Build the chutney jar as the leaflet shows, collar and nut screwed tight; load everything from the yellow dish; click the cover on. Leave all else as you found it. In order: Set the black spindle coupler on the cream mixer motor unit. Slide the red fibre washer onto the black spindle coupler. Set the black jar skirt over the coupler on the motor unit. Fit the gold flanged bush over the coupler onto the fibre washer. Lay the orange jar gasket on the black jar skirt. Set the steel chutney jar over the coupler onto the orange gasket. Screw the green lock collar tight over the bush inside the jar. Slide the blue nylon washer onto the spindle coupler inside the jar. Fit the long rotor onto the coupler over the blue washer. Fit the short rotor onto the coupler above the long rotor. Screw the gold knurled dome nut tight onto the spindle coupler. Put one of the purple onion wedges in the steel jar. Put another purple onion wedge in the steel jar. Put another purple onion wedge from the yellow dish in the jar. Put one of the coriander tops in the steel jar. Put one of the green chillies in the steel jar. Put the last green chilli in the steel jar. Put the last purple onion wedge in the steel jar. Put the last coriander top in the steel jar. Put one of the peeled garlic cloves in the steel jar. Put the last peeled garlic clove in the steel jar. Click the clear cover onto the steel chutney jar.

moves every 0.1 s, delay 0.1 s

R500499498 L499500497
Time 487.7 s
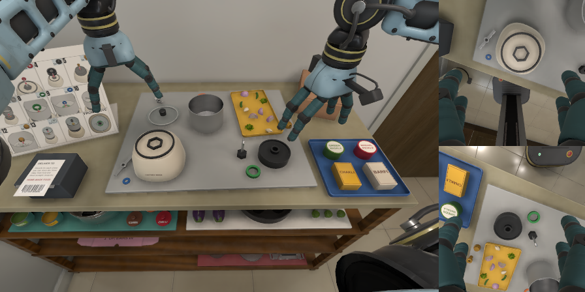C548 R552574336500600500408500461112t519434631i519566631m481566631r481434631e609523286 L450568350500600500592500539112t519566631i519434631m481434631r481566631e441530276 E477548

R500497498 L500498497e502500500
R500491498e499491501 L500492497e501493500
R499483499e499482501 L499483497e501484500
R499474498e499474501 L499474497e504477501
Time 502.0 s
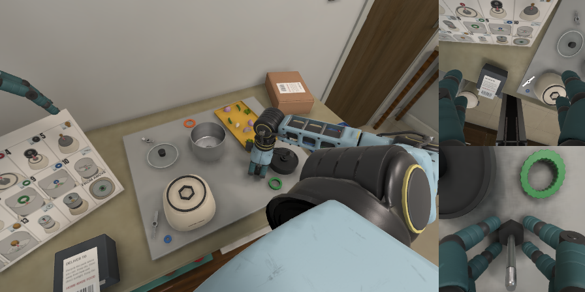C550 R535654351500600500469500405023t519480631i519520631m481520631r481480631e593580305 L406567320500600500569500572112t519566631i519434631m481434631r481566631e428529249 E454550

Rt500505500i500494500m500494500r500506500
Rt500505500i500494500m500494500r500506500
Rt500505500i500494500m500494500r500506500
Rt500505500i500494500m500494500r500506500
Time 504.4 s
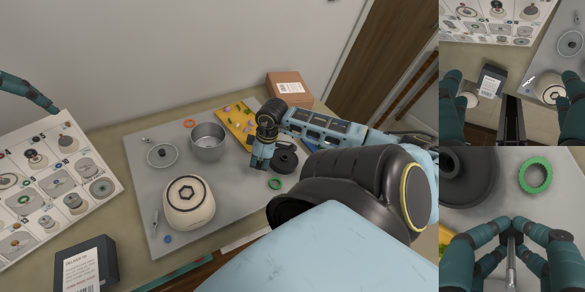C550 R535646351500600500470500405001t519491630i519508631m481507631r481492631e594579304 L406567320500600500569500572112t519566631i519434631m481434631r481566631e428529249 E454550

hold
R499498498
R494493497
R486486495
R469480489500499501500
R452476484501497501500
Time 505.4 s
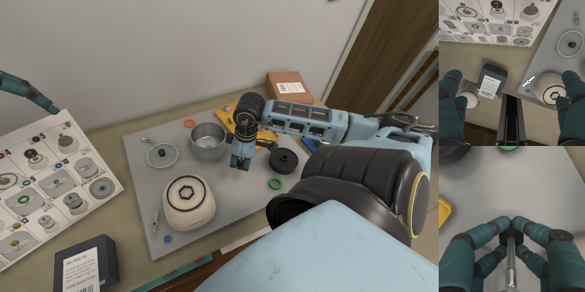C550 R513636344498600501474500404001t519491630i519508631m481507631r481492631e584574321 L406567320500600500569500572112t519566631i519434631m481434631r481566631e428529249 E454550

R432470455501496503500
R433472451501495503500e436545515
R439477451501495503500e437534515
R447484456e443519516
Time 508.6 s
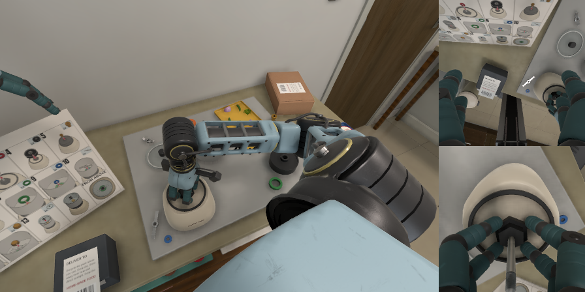C550 R479633320494600502477500403024t518482631i519521631m481518631r481481631e557589330 L406567320500600500569500573112t519566631i519434631m481434631r481566631e428529249 E454550

R500498498t500505498i500494498m500494498r500507498
R500490498t500502499i500497499m500496499r500504499
R500477498t500497500i500501500m500502500r500500499
R500457499t500494501i500504501m500505501r500497500e491486512
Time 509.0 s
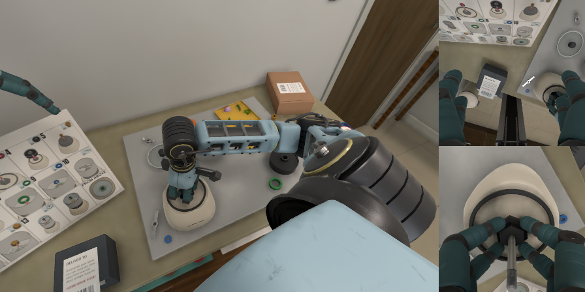C550 R479630320494600502476500403017t518484630i519517630m481515630r481484631e557589330 L406567320500600500569500572112t519566631i519434631m481434631r481566631e428529248 E454550

R500443503500497500500m500506501e489472520
R500446517502485499500e493465522
R500459534503471499500e500465518
R501480548505460499500
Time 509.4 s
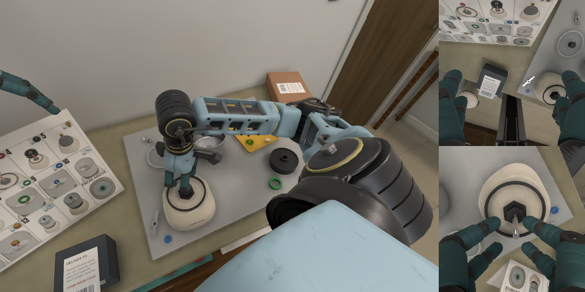C550 R479615324494600503489502401025t518479631i519521631m481521631r481480631e555580336 L406567320500600500569500573112t519566631i519434631m481434631r481566631e428529249 E454550

R501497556505453499500r500499500
R501508559506450498500
R501512560507449498500
R501514561507449498500
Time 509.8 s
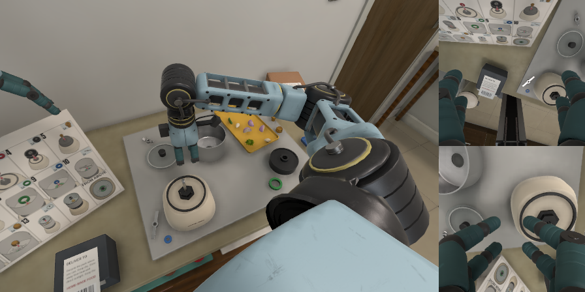C550 R478615342494600504539506408025t518479631i519521631m481521631r481479631e557574337 L406567320500600500569500572112t519566631i519434631m481434631r481566631e428529248 E454550

R501515561507448498500
R501516562507448497500
R502516562508448497500
R502516562508448497500
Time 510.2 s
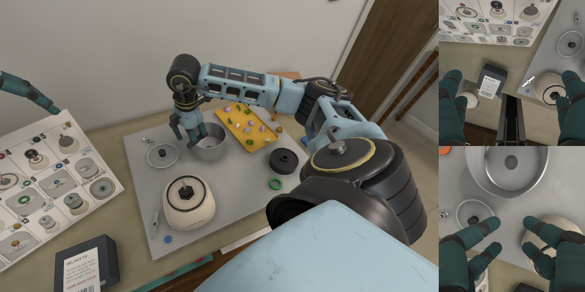C550 R479620362493600506582509444025t518479631i519521631m481521631r481479631e556573338 L406567320500600500569500572112t519566631i519434631m481434631r481566631e428529248 E454550

R501516561508448496500
R501516561508449496500
R501516561508449495500
R501518560508449495500
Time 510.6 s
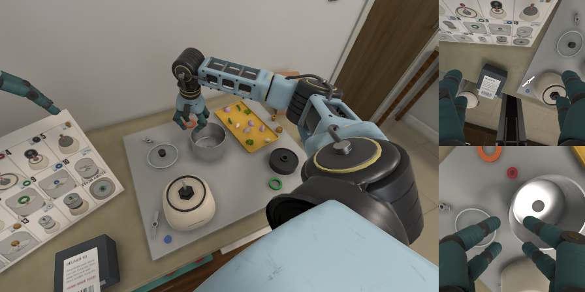C550 R479625382493599509600508496025t518479631i519521631m481521631r481479631e550573339 L406567320500600500569500572112t519566631i519434631m481434631r481566631e428529248 E454550

R501522557508451495500
R501530548507459496500
R501537536506468497500
R501537522505479498500
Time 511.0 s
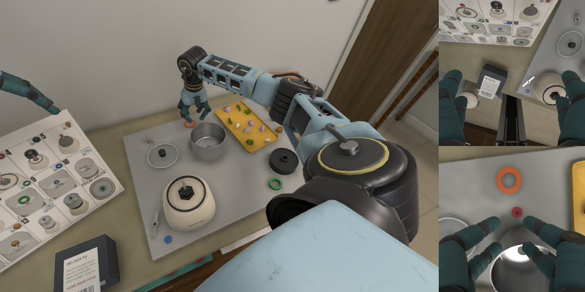C550 R479634398492599511591503542025t518479631i519521631m481521631r481479631e541573340 L406567320500600500569500572112t519566631i519434631m481434631r481566631e428529248 E454550

R501531512
R501520504
hold
R501504499501499499500
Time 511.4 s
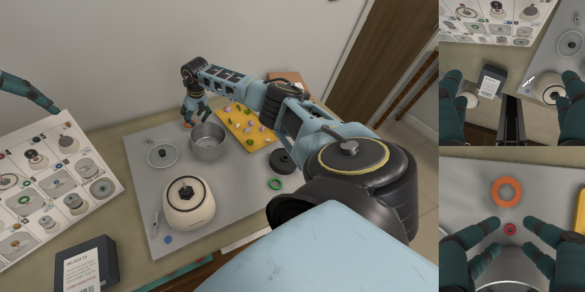C550 R479641401491599513586501551025t518479631i519521631m481521631r481479631e537575339 L406567320500600500569500572112t519566631i519434631m481434631r481566631e428529248 E454550

hold
hold
R500499498
R500500498
R499507497
